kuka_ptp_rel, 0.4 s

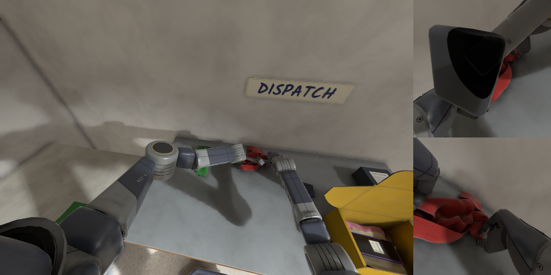R joints 22 36 -38 59 5 -44 23, 675 -227 17, 18 -2 -98, 98 -10 18, 0, tips 15 37 124, 16 57 126, 6 44 74, -10 40 66, -21 39 60. L joints -7 71 -101 41 51 -43 58, 640 -72 28, 1 0 -100, -98 21 0, 9, tips 15 -30 124, 15 -63 125, 7 -43 74, -10 -40 66, -22 -39 60. Torso joints 617. Base. Head 10 42. Camera 117 13 685, 73 13 -67, 17 -98 0

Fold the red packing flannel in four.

R: PTP_REL {A1 0.00, A2 0.03, A3 0.00, A4 -0.19, A5 0.06, A6 0.14, A7 -0.04}
R: SET_thumb({thumb_x 0.0, thumb_y 0.5, thumb_z 0.9})
L: PTP_REL {A1 -0.28, A2 -0.06, A3 0.19, A4 -0.56, A5 0.37, A6 0.04, A7 -0.53}
L: GRIP(2.5)
L: SET_thumb({thumb_x 0.1, thumb_y -5.2, thumb_z 0.0})
L: SET_index({index_x 0.2, index_y 3.5, index_z -0.1})
